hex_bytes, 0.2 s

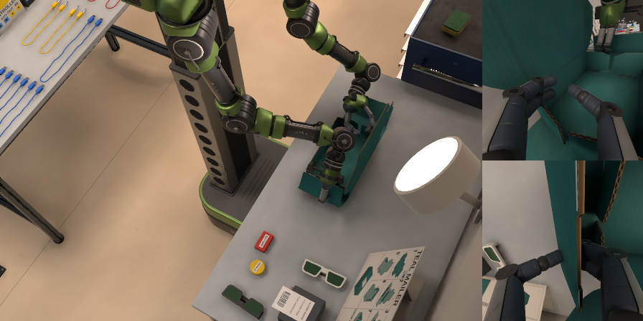R 89 1761 834, -6 97 -22, 51 22 83, 0, tips 0 -6 127, 12 7 131, -12 8 130. L 230 1747 1084, 13 14 -98, -97 23 -9, 17, tips 0 17 145, 12 -17 146, -12 -18 147. Base. Camera 1832, -10 86 49, 99 12 0

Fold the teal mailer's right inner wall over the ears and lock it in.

7F08C37598FD801802FFF800800800800800800800800800800800800800800800DD2800800800800800800800800800800800800
